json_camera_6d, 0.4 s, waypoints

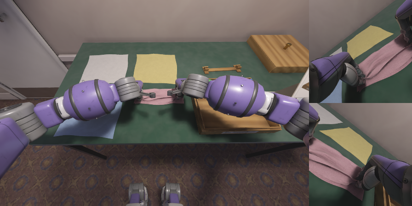R 119 -40 613, 0 53 85, -2 -85 53, 1, tips 15 34 125, 21 49 125, 4 51 126, -13 48 122. L -74 -29 607, 0 53 85, 1 85 -53, 0, tips 15 -35 126, 20 -48 125, 4 -50 125, -13 -47 122. Base. Head 0 58. Camera 1296, 0 -53 -85
{"right": {"position": [0.119, -0.040, 0.613], "rotation": [-1.000, 0.019, -0.008, -0.021, -0.849, 0.527], "gripper": 0.001, "thumb": [0.015, 0.034, 0.125], "index": [0.021, 0.049, 0.125], "middle": [0.004, 0.051, 0.126], "ring": [-0.013, 0.048, 0.122]}, "left": {"position": [-0.074, -0.029, 0.607], "rotation": [1.000, -0.012, 0.007, 0.014, 0.848, -0.529], "gripper": 0.000, "thumb": [0.015, -0.035, 0.126], "index": [0.020, -0.048, 0.125], "middle": [0.004, -0.050, 0.125], "ring": [-0.013, -0.047, 0.122]}, "base": [0.000, 0.000, 0.000], "head": [-0.001, 1.013]}

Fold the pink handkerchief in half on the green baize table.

{"right": {"position": [0.119, -0.039, 0.615], "rotation": [-1.000, 0.019, -0.006, -0.019, -0.849, 0.528], "gripper": 0.000, "thumb": [0.019, 0.068, 0.111], "index": [0.019, 0.032, 0.117], "middle": [0.005, 0.043, 0.121], "ring": [-0.012, 0.047, 0.122]}, "left": {"position": [-0.074, -0.028, 0.609], "rotation": [1.000, -0.003, -0.003, 0.001, 0.848, -0.531], "gripper": 0.000, "thumb": [0.019, -0.068, 0.111], "index": [0.019, -0.032, 0.117], "middle": [0.005, -0.043, 0.121], "ring": [-0.013, -0.048, 0.122]}, "base": [0.000, 0.000, 0.000], "head": [0.008, 1.010]}
